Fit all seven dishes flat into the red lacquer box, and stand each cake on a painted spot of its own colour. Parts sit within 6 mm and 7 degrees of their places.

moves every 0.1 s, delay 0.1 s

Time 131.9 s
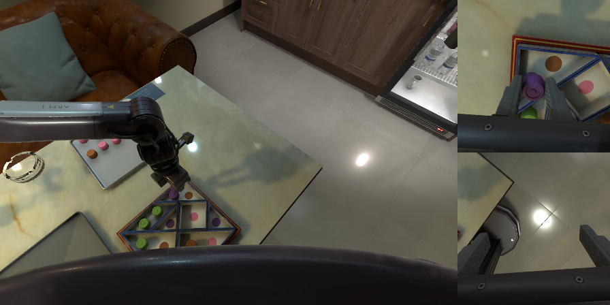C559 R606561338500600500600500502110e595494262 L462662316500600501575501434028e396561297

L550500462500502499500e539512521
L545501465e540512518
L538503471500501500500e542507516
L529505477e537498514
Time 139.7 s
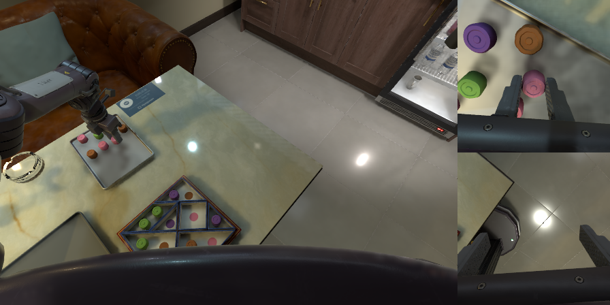C559 R606561338500600500600500502110e595494262 L394674369500600500591500460028e407569302

hold
L500487497
L501477496
L510473488
L523475477e473474485
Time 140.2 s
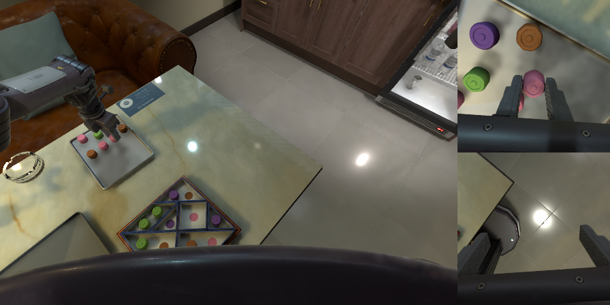C559 R606561338500600500600500502110e595494262 L394669368500600500591500460027e403565301

L534483467
L543492460
L546497457
L547499458499499499500
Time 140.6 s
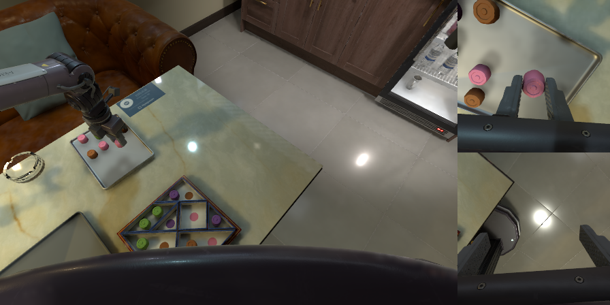C559 R606561338500600500600500502110e595494262 L408662356500600501592501460027e390556292

L547500458
L547500457
L546499457500500500500
L546500457e505502506
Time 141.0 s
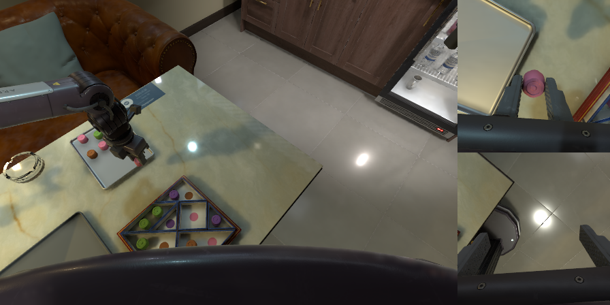C559 R606561338500600500600500502110e595494262 L429662337500600500592500461027e386557288

L547500457
L546499458499499500500
L546499458
L544501459
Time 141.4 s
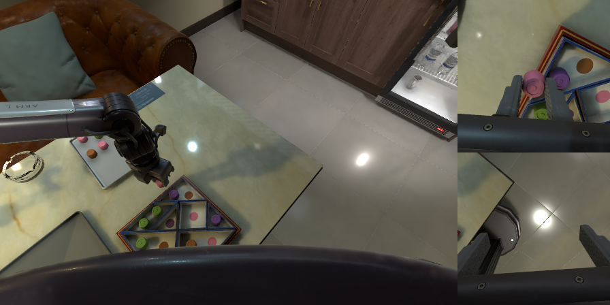C559 R606560338500600500600500502110e595494263 L449661318500600500592500461027e389558292

L540502463
L534503468
L526504475
L517505483
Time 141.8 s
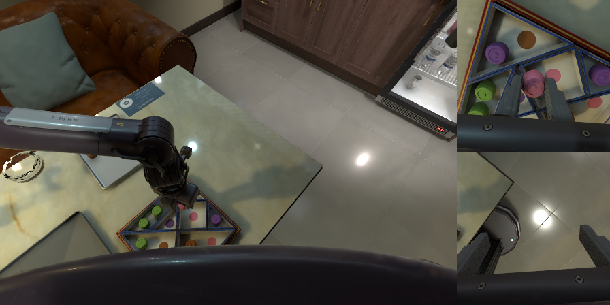C559 R605560338500600500600500502110e594494263 L467662302500600500592500461027e400563300

L508503491
hold
L499500499
hold
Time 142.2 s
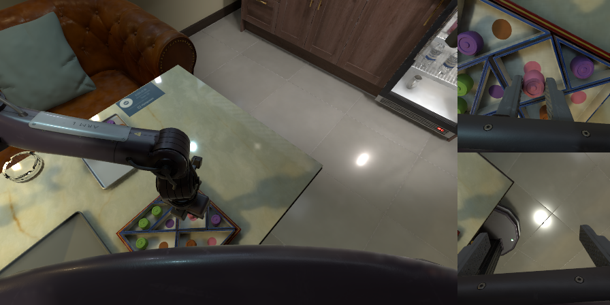C559 R605560338500600500600500502110e594494263 L472664298500600500592500461027e404566302

hold
hold
L499500500
L498500500
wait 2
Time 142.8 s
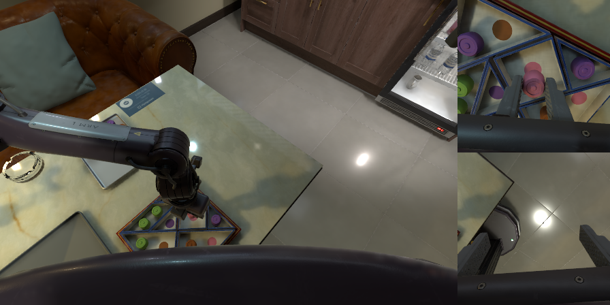C559 R605560338500600500600500502110e594494263 L472664298500600500592500461027e404566302

hold
L499506500e501499501
L499512500501499499500
L500514499
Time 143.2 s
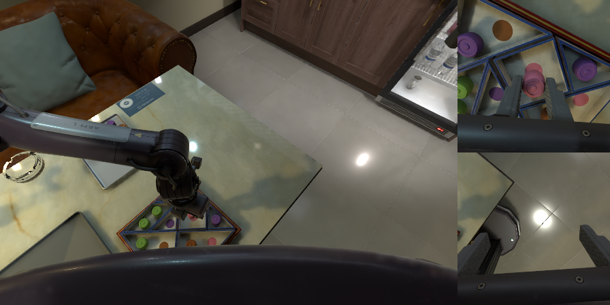C559 R606561338500600500600500502110e595494262 L471666298500600500592500462027e404566302

L499513498
L499511499
L499508499500500500504
L500504499
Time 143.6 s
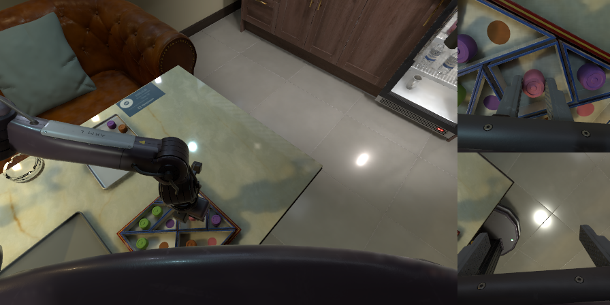C559 R606561338500600500600500502110e595494262 L472672298500600500593500462027e405569302

hold
hold
hold
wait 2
L499490499
